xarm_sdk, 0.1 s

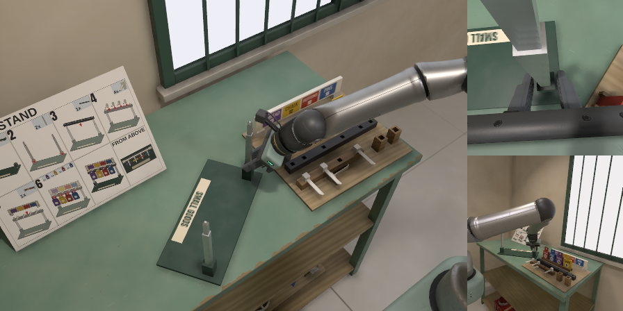R 610 125 73, 50 36 -79, 59 -81 0, 30. Camera 25 591 980, 53 -37 -76, -58 -82 0
arm.set_servo_cartesian([610.4, 124.6, 73.1, -180.0, -37.8, 35.8])
arm.set_gripper_position(234)

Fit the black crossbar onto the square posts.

arm.set_servo_cartesian([610.5, 124.6, 73.3, -180.0, -37.8, 35.8])
